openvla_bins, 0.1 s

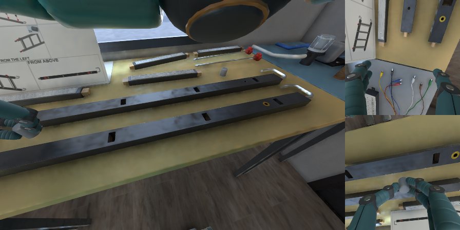R -274 23 210, -5 44 90, -99 9 -9, 13, tips 0 -15 145, 12 15 146, -12 16 147. L -545 -27 130, -12 52 85, 33 82 -46, 126, tips 0 75 145, 12 -74 147, -12 -74 147. Base. Head -15 48. Camera 241, 0 -67 -74

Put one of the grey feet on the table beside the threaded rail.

128 128 128 128 128 128 0 128 128 128 128 128 128 128 128 128 128 128 128 128 128 128 255 128 128 128 128 128 128 128 128 128 128 128 130 128 128
